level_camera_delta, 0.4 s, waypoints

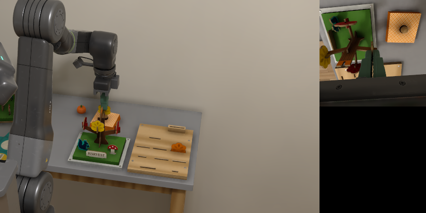R -122 975 1402, 0 100 0, 13 0 99, 2. Base. Camera 1102, 3 57 82, 100 -6 0

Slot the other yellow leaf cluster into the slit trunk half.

R500502500500500500518 B500500500
